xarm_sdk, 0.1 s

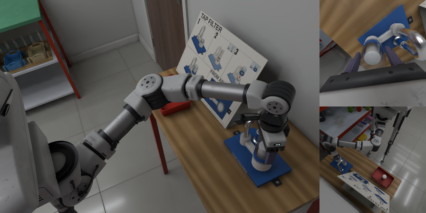R 795 -166 123, 0 0 -100, 44 90 0, 70. Camera 394 -480 840, 21 66 -72, 89 -44 -14
arm.set_servo_cartesian([795.4, -166.5, 122.5, 179.9, 0.0, 153.7])
arm.set_gripper_position(541)

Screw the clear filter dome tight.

arm.set_servo_cartesian([794.2, -166.6, 121.5, 179.8, 0.7, 168.5])
